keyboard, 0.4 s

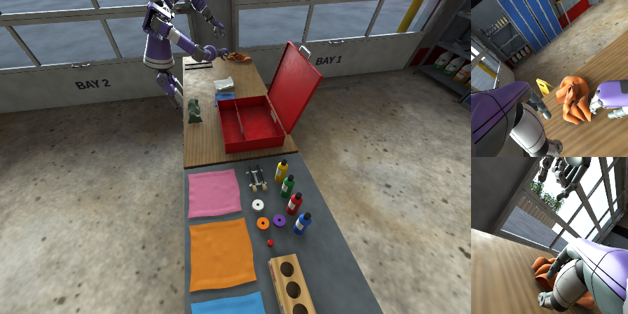R -108 835 1957, 27 88 40, 49 -48 73, 15, tips 15 26 125, 15 67 125, 6 44 74, -10 40 66. L -157 686 2059, 0 100 0, -100 0 -7, 25, tips 15 -19 124, 15 -74 125, 6 -43 74, -10 -40 66. Base. Camera 1734, -1 76 64, 100 2 0

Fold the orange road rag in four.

R> d11 f4 w16 x1 L> x1
